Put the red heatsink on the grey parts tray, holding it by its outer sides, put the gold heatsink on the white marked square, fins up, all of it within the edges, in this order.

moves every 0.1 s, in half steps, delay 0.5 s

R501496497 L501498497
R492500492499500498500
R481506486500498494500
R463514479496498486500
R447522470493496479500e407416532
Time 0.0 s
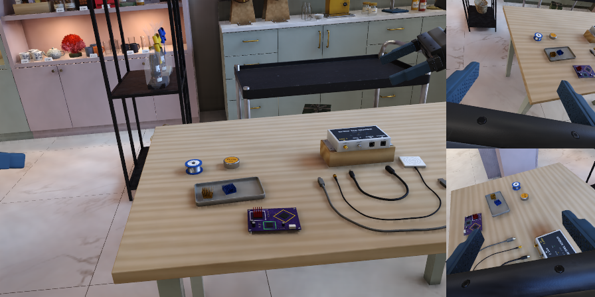C524 R590551458412543522518487597110e746491390 L418550370524546586596502472110e442605234

R435528464491496473500e389410535 L498498496
R435530464491494467500e375410532
R438530465490494465500e367414529
R437530463490494465500e361424531
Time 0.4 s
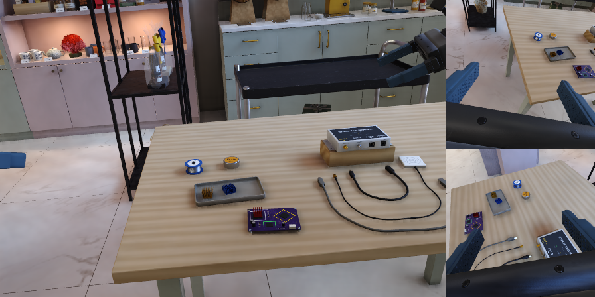C524 R586553456415548521516487598110e740485391 L418550370523546586596502472110e442605234

R436532461488494466460e366442538
R432536461487494464460e365460551
R428540463490494465460e371480564 L502496499
R425546460492494471460e373496574
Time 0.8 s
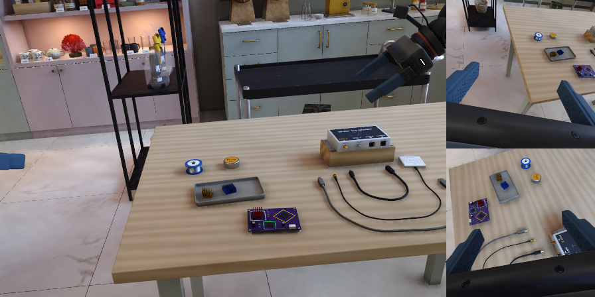C524 R572560449427567514510491599110e716465396 L417550370524546586596502472110e442605234

R421550457493496479460e381510578
R417554456495498489472e384520576
R420556457e390526569
R421558457e390526563
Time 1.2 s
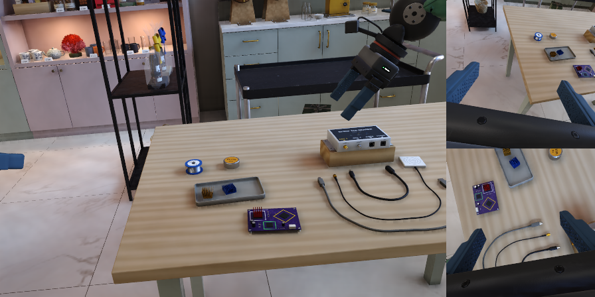C524 R557569441447585505505497600083e690456404 L417550370523546586596502473110e442605234

R422560459e386530560
R426564462e390542565
R428564463e399556570
R439558469e414560564
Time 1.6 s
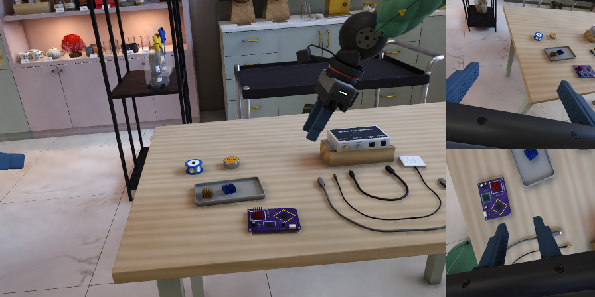C524 R540581432457590501503500600037e667458416 L417550370524546586596502472110e442605234

R453550476e429558558
R469536483e451552548
R485520489e470542538
R496506495e484528524
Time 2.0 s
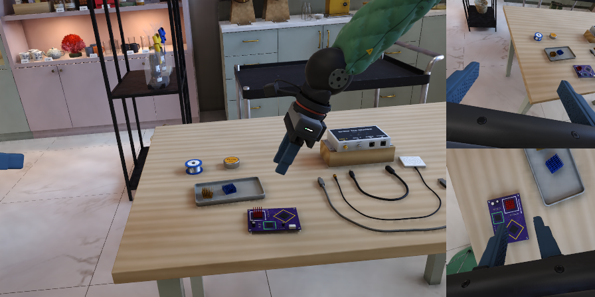C524 R523594424457590501503500600037e646464428 L417550370524546586596502472110e442605234

R500498500e488516514
Re489514511
hold
hold
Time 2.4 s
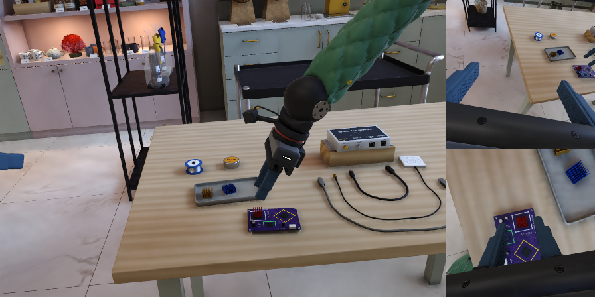C524 R515603420456590501503500600037e637473436 L417550370524546586596502472110e442605234

hold
R504496500
R506496500
hold
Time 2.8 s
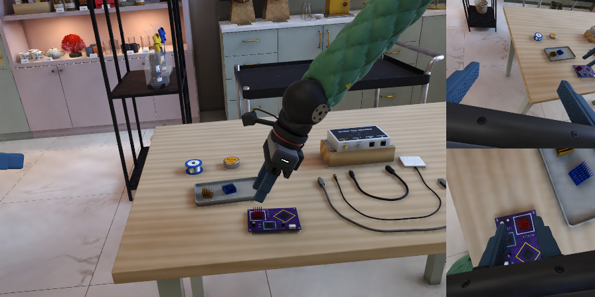C524 R515603420456590501503500600037e637474437 L417550370524546586596502472110e442605234

hold
hold
R500508500e483520516
R497518499e478532526
R497530499500498500500e479546537
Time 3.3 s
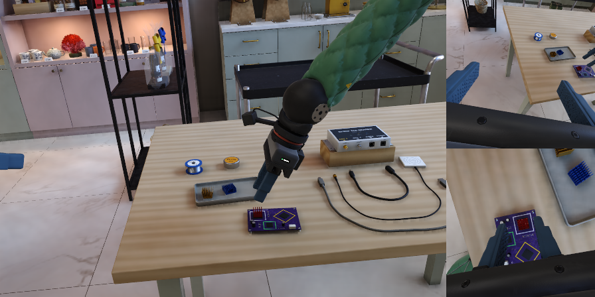C524 R515603420456590501503500600037e637474437 L417550370524546586596502472110e442605234

R498536501e482554544
R500536500e481554543
R502528499e483544533
R504520498e487540527
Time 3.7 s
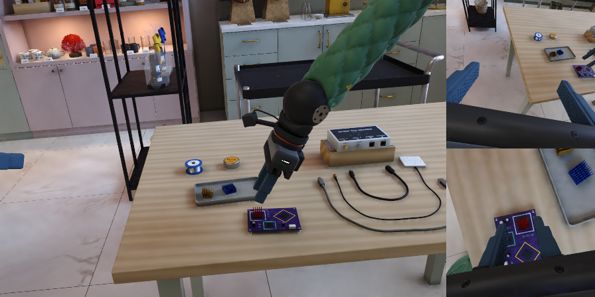C524 R515605420456590501503500600037e637476439 L417550370524546586596502472110e442605234

R502512499e493536525
Re492524516
R502500499
hold
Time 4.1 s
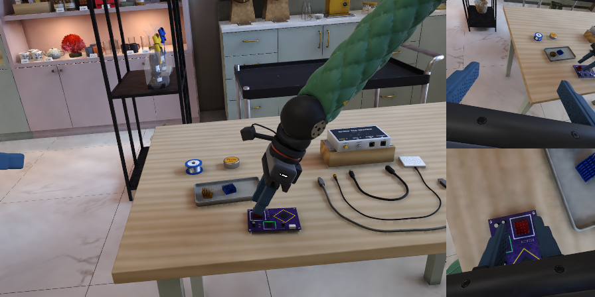C524 R514613420456590501502500600037e635485446 L417550370524546586596502472110e442605234

R504498498500500500464
hold
R502498499
hold
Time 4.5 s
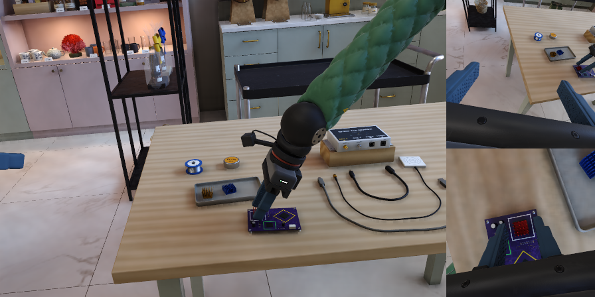C524 R514615420456590501502500600037e636488448 L417550370524546586596502472110e442605234

hold
hold
hold
hold
hold
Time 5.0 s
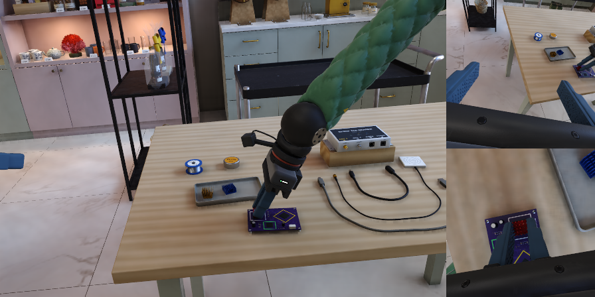C524 R514615420456590501502500600018e636488448 L417550370524546586596502472110e442605234

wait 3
R501488497e495514509
R502478499e509522516
R502464504e524532522
R499454513e535544531
R495456539500496500500e537558537
R490468565500494500500e528554532
R485490580500494500500e513548527
R483500585501494502500
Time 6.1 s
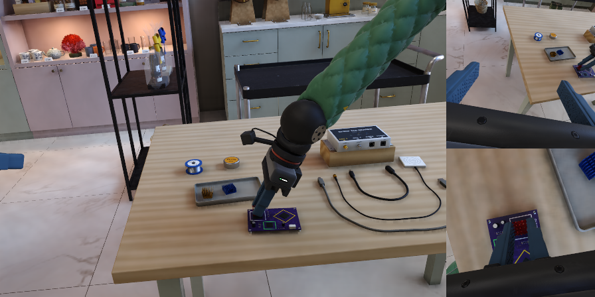C524 R514612420456590501502500600018e640491451 L417550370524546586596502472110e442605234

R486512575500494500500e490530517
R490514560500496500500e480518510
R493512540
R497508523501498502500
